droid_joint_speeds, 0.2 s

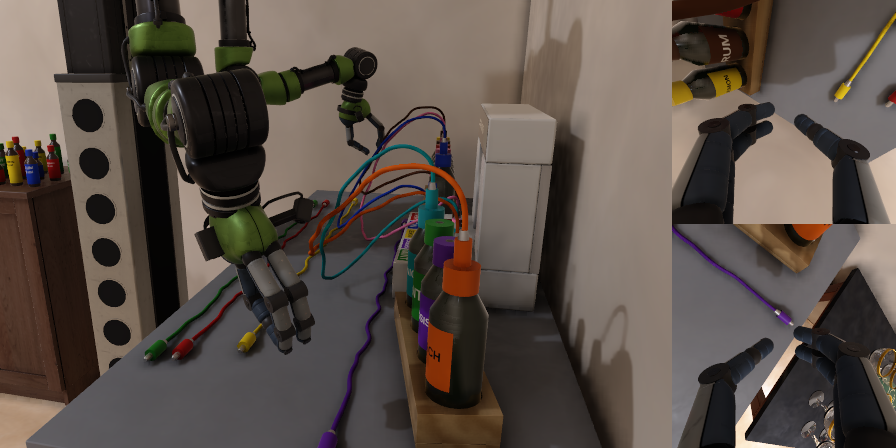R joints 58 8 88 8 -112 -10, 364 -580 126, 41 -19 -89, 56 -72 41, 23, tips 0 -20 146, 12 19 147, -12 19 146. L joints 32 -8 114 -12 -114 -24, 389 433 176, 43 21 -88, -88 -12 -46, 22, tips 0 20 146, 12 -19 146, -12 -19 146. Torso joints 764. Base. Camera 483 -1061 396, -13 95 -29, 99 13 0

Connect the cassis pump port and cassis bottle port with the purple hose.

[-0.12, 0.18, -0.34, -0.29, 0.08, -0.28, 0.82, 0.000, 0.000, 0.000, 0.000, 0.000, 0.000, 0.000, 0.000, 0.000, -0.11, 0.40, -0.81, -0.22, 0.04, -0.27, 0.82, 0.000, 0.000, 0.000, 0.000, 0.000, 0.000, 0.000, 0.000, 0.000, 0.000, 0.000, 0.000, 0.00]
